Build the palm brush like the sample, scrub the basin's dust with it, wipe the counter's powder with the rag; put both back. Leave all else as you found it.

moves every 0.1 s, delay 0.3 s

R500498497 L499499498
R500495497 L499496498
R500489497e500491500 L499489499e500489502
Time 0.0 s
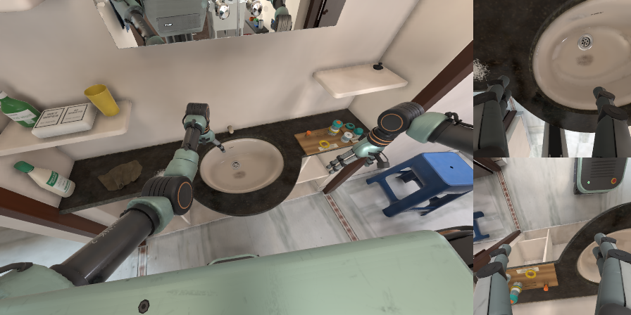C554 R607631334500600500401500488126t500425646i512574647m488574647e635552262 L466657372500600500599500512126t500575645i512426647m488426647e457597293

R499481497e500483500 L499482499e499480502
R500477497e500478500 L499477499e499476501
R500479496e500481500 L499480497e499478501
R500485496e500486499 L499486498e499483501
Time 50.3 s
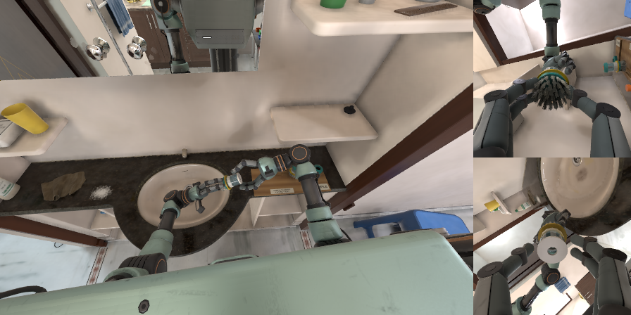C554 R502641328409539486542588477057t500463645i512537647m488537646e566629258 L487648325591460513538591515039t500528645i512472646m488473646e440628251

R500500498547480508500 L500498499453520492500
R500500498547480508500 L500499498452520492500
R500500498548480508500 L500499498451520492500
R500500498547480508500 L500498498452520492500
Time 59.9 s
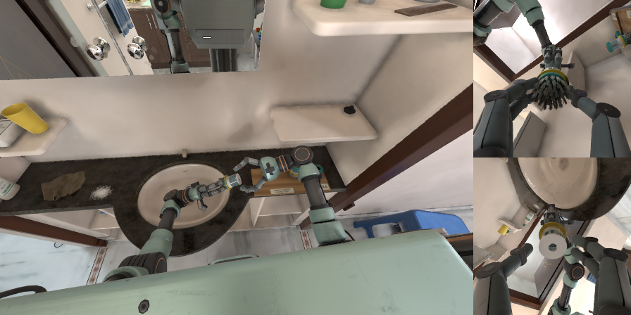C554 R505640328408538487534556425060t500461645i512538646m488537647e569628257 L487648326591461512523573565039t500528645i512472646m488473646e439627252

R510507507537486498500 L500499498466514495500
R509509508541484496500 L500499499456518493500
R508510508541483495500 L500499498452520492500
R509510508541482495500 L500499498450521491500
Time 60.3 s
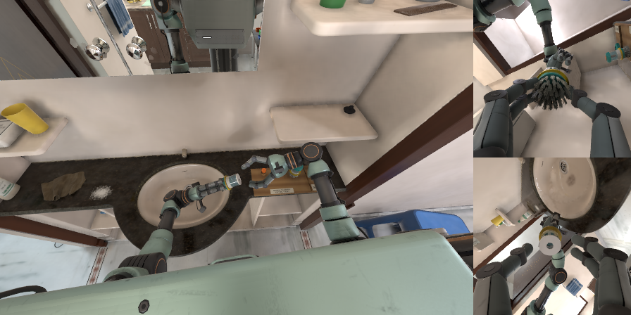C554 R513640331411544490543576452060t500461645i512538646m488538647e576626258 L487648325591461512530584546039t500528645i512472646m488473646e439627252

R509510507540481494500 L500499498450521491500
R509510507540479493500 L500499498449521492500
R508510508538478492500 L500498498451521492500
R508510508538477491500 L499499498449521492500
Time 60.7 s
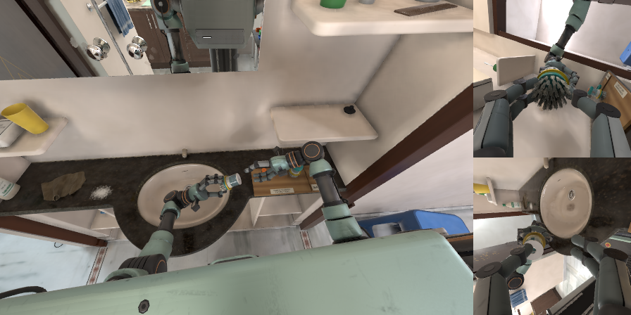C554 R517645335416554498554583513060t500461645i512538646m488538647e578626259 L487648325591460513542586472039t500528645i512472646m488473646e440628251

R508510508537476491500 L499498499450520492500
R508509507536475490500 L499498498451520492500
R509510508536474489500 L500498498450521491500
R509510508535474488500 L500499499450521492500
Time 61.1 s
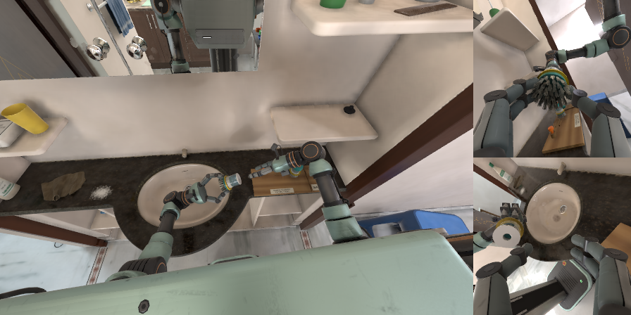C554 R521650339423564505549553569060t500461645i512538646m488538647e578626258 L487648325591461515530538413039t500528645i512472646m488473646e440628249

R508510508533473488500 L500498499450521492500
R508509507532472487500 L499498499451521492500
R508510508531471486500 L499498499450521492500
R508510508530470485500 L499498499450520492500
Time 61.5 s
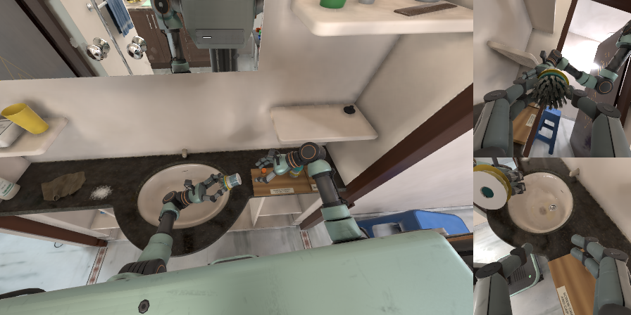C554 R525655343432572512520502598060t500461645i512538646m488538647e577626258 L487648325592463515502466406039t500528645i512472646m488473646e440628248

R508510508529470484500 L500499499450520492500
R508510507528469483500 L500499500450521492500
R508510507527468483500 L500498500450521492500
R509510508526467482500 L499499500450520492500
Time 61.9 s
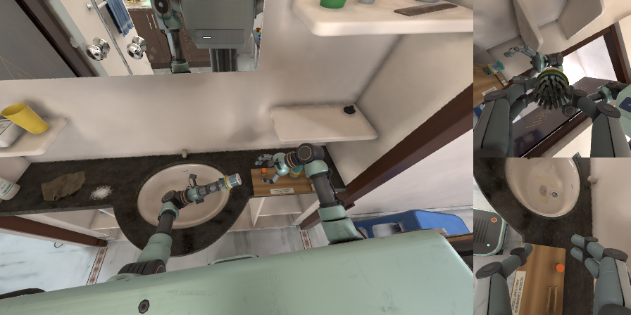C554 R529659347442579519475461588060t500461645i512538646m488538647e575627258 L487647325592464514473414456039t500528645i512472646m488473646e439628248

R509510508525467481500 L500499499450521492500
R508509508523467481500 L500499500451521492500
R508510508521466480500 L500499500450520492500
R508510508521466479500 L500500500449520492500
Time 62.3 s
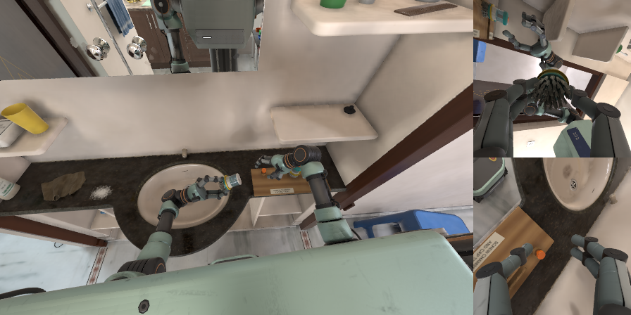C554 R533664350453584526429447546060t500461645i512538646m488538647e572628258 L487647325592464513462414533039t500528645i512472646m488473646e439628249

R508510508519466479500 L500500499449521492500
R508509507517467479500 L500499499453520492500
R506508507514471481500 L500499499461516493500
R505507505511476484500 L500499499470512495500
